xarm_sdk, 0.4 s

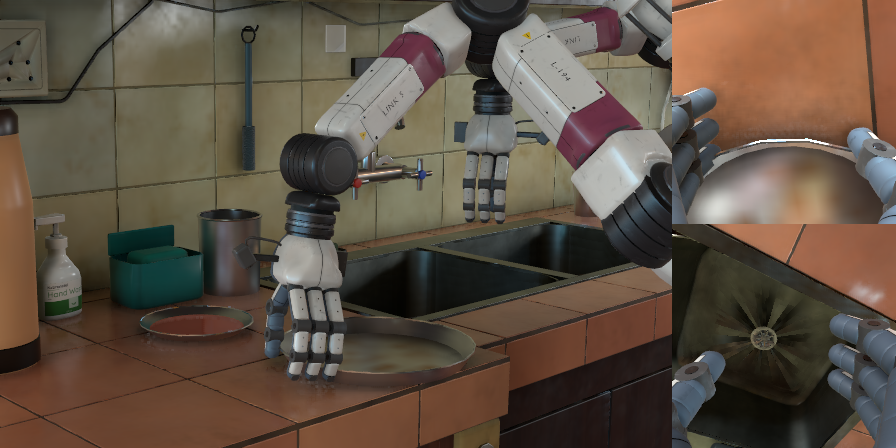R 550 58 305, 0 0 -100, -50 86 0, 77, tips 0 -54 145, 23 41 147, 0 41 147, -23 41 147. L 448 553 191, 0 18 -98, 96 -28 -5, 95, tips 0 57 145, 23 -55 147, 0 -55 147, -23 -56 147. Camera -530 1410 590, 71 -68 -18, -69 -73 1
right.set_servo_cartesian([549.5, 57.5, 305.3, 179.9, -0.1, -149.8])
right.set_gripper_position(517)
right.move_thumb(0.0, -53.6, 145.3)
right.move_index(23.0, 40.7, 146.5)
right.move_middle(0.0, 40.7, 146.5)
right.move_ring(-23.0, 40.7, 146.5)
left.set_servo_cartesian([448.3, 552.7, 190.7, -177.0, -9.8, 73.1])
left.set_gripper_position(639)
left.move_thumb(0.0, 56.9, 144.9)
left.move_index(23.0, -55.5, 146.9)
left.move_middle(0.0, -55.5, 146.9)
left.move_ring(-23.0, -55.6, 146.9)

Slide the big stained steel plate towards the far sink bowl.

right.set_servo_cartesian([556.0, 77.9, 302.3, 179.7, -0.2, -132.5])
right.set_gripper_position(311)
right.move_thumb(0.0, -37.9, 145.4)
right.move_index(23.0, 25.8, 146.6)
right.move_middle(0.0, 25.8, 146.6)
right.move_ring(-23.0, 25.8, 146.6)
left.set_servo_cartesian([446.0, 519.9, 189.5, -176.8, -9.5, 73.0])
left.move_thumb(0.0, 56.9, 145.7)
left.move_index(23.0, -55.9, 146.9)
left.move_middle(0.0, -55.9, 146.9)
left.move_ring(-23.0, -55.9, 146.9)
